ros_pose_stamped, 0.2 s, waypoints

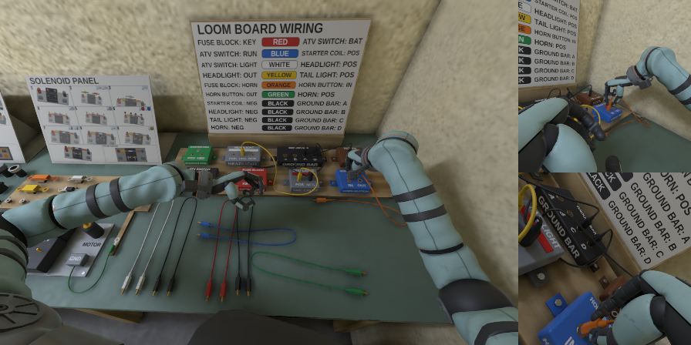R 586 -139 70, 4 -10 -99, 94 35 0, 0, tips 10 30 104, 16 47 106, 5 38 53. L 380 95 147, -28 -84 -47, -94 34 -6, 12, tips 14 -22 91, 15 -56 91, 5 -37 62. Base. Head 14 43. Camera 117 22 546, 65 17 -74, 24 -97 -2
right_pose: {position: {x: 0.5857, y: -0.1392, z: 0.0704}, orientation: {x: 0.571, y: 0.819, z: -0.029, w: 0.044}}
right_gripper: {position: 0.0000}
right_thumb: {thumb_x: 0.0095, thumb_y: 0.0300, thumb_z: 0.1040}
right_index: {index_x: 0.0162, index_y: 0.0469, index_z: 0.1058}
right_middle: {middle_x: 0.0053, middle_y: 0.0377, middle_z: 0.0530}
left_pose: {position: {x: 0.3798, y: 0.0947, z: 0.1469}, orientation: {x: 0.477, y: -0.712, z: 0.317, w: 0.406}}
left_gripper: {position: 0.0118}
left_thumb: {thumb_x: 0.0145, thumb_y: -0.0221, thumb_z: 0.0907}
left_index: {index_x: 0.0146, index_y: -0.0564, index_z: 0.0910}
left_middle: {middle_x: 0.0053, middle_y: -0.0366, middle_z: 0.0625}
base: {forward: 0.0000, left: 0.0000, turn_left: 0.000}
head: {pan: 0.243, tilt: 0.751}

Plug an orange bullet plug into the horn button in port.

right_pose: {position: {x: 0.5863, y: -0.1397, z: 0.0702}, orientation: {x: 0.571, y: 0.819, z: -0.030, w: 0.043}}
right_thumb: {thumb_x: 0.0131, thumb_y: 0.0325, thumb_z: 0.1030}
right_index: {index_x: 0.0146, index_y: 0.0433, index_z: 0.1033}
right_middle: {middle_x: 0.0052, middle_y: 0.0372, middle_z: 0.0580}
left_pose: {position: {x: 0.3810, y: 0.0942, z: 0.1467}, orientation: {x: 0.478, y: -0.712, z: 0.317, w: 0.406}}
left_gripper: {position: 0.0121}
left_thumb: {thumb_x: 0.0145, thumb_y: -0.0220, thumb_z: 0.0907}
left_middle: {middle_x: 0.0054, middle_y: -0.0366, middle_z: 0.0626}
